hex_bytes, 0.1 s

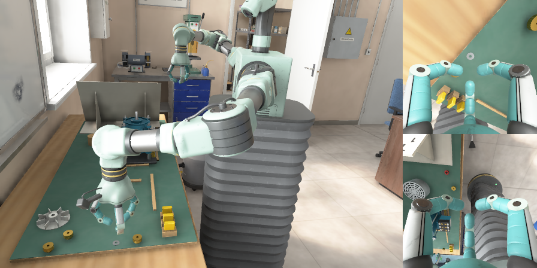R -93 283 1439, 0 100 0, 97 0 -23, 22, tips 0 -19 132, 17 9 132, -16 9 132. L -191 508 612, 0 100 0, -99 0 11, 28, tips 0 22 132, 19 -11 132, -19 -11 132. Base. Camera 576, 2 36 93, 100 -6 0

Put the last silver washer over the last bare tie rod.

8ED8367C08037F6800D898008008008008008008008008008028008077FC7FB817CDA800800800800800800800800800800800800
